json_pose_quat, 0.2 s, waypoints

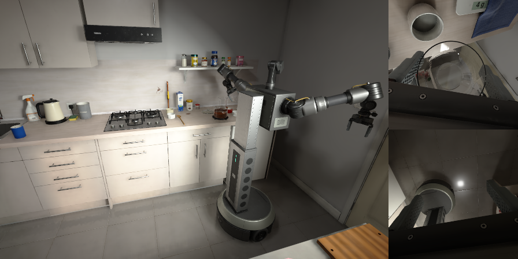R 564 -386 1077, 0 0 -100, 0 -100 0, 110. L 198 667 1106, 35 -53 -77, 83 -20 52, 99. Base. Camera -976 -1138 1618, 32 86 -40, 94 -34 1
{"right": {"position": [0.564, -0.386, 1.077], "rotation": [0.000, -1.000, 0.000, 0.001], "gripper": 0.110}, "left": {"position": [0.198, 0.667, 1.106], "rotation": [0.339, 0.776, 0.532, -0.008], "gripper": 0.099}, "base": [0.000, 0.000, 0.000]}

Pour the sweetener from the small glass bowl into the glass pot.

{"left": {"position": [0.258, 0.705, 1.096], "rotation": [0.275, 0.811, 0.503, 0.113], "gripper": 0.093}}
